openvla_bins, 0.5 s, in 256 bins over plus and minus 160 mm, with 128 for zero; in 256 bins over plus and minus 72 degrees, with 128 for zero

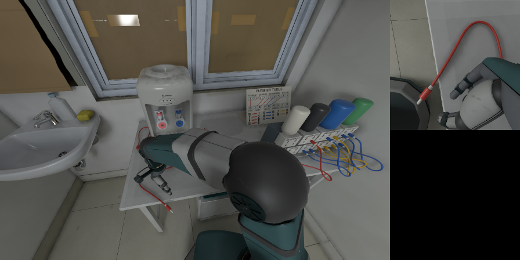R -120 262 559, 50 85 16, -55 16 82, 15, tips 16 25 124, 15 69 126, 7 43 74. Base. Camera 1397, 0 -75 -66

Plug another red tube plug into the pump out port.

123 131 137 120 78 85 42 128 128 128 128 128 128 128 128 128 128 128 128
